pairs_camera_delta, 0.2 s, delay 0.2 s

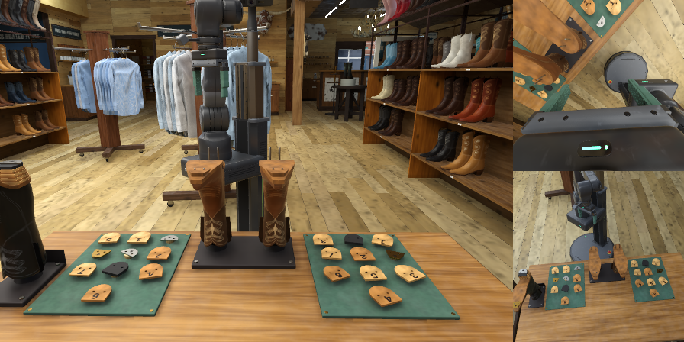R -137 -235 1021, 1 96 28, -74 -18 65, 110. Base. Camera 1209, -1 -96 -28

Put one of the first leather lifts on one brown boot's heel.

position x=+1 y=+2 z=-1 rotation rx=+0.1 ry=+0.0 rz=+0.0 | base forward=+27 left=+60 turn_left=+8.9
